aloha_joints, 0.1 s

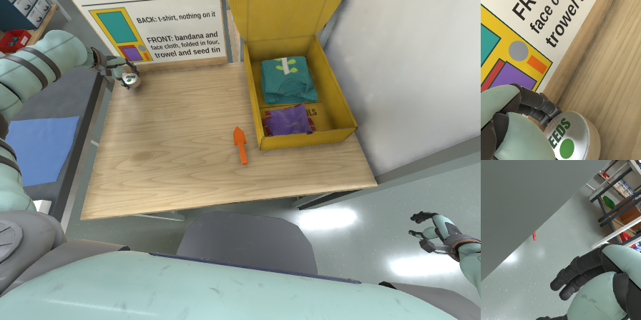R joints -41 36 27 128 50 -60 44, 231 -502 723, -1 0 -100, 88 -47 -1, 30, tips 13 18 105, 18 61 106, 3 61 106. L joints 65 73 -63 57 117 -47 -7, 639 494 817, 0 0 -100, -99 17 0, 52, tips 13 -7 105, 18 -72 105, 3 -71 105. Torso joints 179. Base. Head 7 55. Camera 165 9 1271, 38 7 -92, 11 -99 -2
[1.139, 1.273, -1.103, 0.992, 2.039, -0.818, -0.116, 0.65, 0.013, -0.007, 0.105, 0.018, -0.072, 0.105, 0.003, -0.071, 0.105, -0.714, 0.636, 0.479, 2.233, 0.865, -1.041, 0.765, 0.38, 0.013, 0.018, 0.105, 0.018, 0.061, 0.106, 0.003, 0.061, 0.106, 0.179, 0.000, 0.000, 0.000, 0.116, 0.968]

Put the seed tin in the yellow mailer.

[1.153, 1.308, -1.104, 1.049, 2.031, -0.838, -0.080, 0.46, 0.012, -0.020, 0.104, 0.018, -0.064, 0.105, 0.004, -0.065, 0.104, -0.714, 0.636, 0.479, 2.232, 0.865, -1.041, 0.765, 0.38, 0.013, 0.018, 0.104, 0.018, 0.061, 0.106, 0.003, 0.061, 0.106, 0.179, 0.000, 0.000, 0.000, 0.116, 0.968]
